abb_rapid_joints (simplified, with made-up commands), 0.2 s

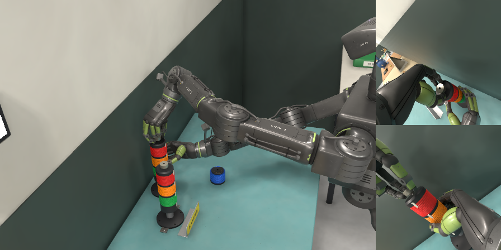R joints 58 -9 -69 47 -27 -20 162, 664 218 937, 34 92 -20, 94 -34 0, 50, tips 15 15 124, 20 79 125, 4 80 126, -13 79 122, -28 88 110. L joints 100 12 -95 44 61 -100 96, 664 220 1042, 0 0 -100, -37 -93 0, 25, tips 15 -26 124, 23 -67 125, 6 -67 125, -10 -40 66, -21 -39 60. Torso joints 403. Base. Camera -76 1110 1798, 48 -70 -53, -85 -53 -6
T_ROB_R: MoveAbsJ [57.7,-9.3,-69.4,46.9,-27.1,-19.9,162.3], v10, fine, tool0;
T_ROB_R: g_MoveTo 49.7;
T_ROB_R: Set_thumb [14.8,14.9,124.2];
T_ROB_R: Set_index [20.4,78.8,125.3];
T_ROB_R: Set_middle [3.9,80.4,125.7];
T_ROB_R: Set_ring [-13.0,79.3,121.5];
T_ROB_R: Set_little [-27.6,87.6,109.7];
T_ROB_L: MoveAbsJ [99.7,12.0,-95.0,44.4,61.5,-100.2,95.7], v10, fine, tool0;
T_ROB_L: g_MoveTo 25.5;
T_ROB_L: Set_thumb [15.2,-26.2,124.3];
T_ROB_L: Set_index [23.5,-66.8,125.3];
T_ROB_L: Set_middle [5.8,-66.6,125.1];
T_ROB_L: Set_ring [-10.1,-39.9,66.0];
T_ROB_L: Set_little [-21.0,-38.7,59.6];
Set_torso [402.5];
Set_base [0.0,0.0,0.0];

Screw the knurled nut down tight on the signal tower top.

T_ROB_R: MoveAbsJ [57.7,-9.4,-69.3,46.9,-27.1,-19.8,162.4], v10, fine, tool0;
T_ROB_R: g_MoveTo 34.6;
T_ROB_R: Set_thumb [16.5,54.7,111.3];
T_ROB_R: Set_index [20.0,56.8,120.5];
T_ROB_R: Set_middle [3.9,67.3,122.3];
T_ROB_R: Set_ring [-11.0,73.3,120.5];
T_ROB_R: Set_little [-27.6,88.1,109.6];
T_ROB_L: MoveAbsJ [100.2,14.0,-95.6,47.8,62.1,-98.5,94.0], v80, fine, tool0;
T_ROB_L: g_MoveTo 22.5;
T_ROB_L: Set_thumb [15.2,-27.2,124.2];
T_ROB_L: Set_index [23.5,-64.1,125.3];
T_ROB_L: Set_middle [6.3,-64.6,125.1];
T_ROB_L: Set_ring [-10.1,-39.8,65.9];
T_ROB_L: Set_little [-20.7,-38.7,59.6];
